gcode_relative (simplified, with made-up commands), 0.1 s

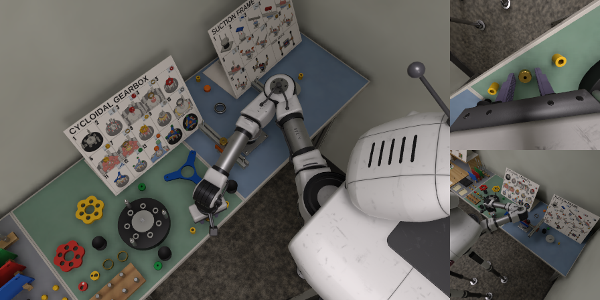R 501 158 19, 0 1 -100, 33 94 1, 41. Base. Camera 218 385 1227, 31 -33 -89, -71 -71 1

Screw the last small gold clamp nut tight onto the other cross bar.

G91 G1 X0.0 Y0.0 Z0.0 A0.0 B0.0 C0.0 S1.0
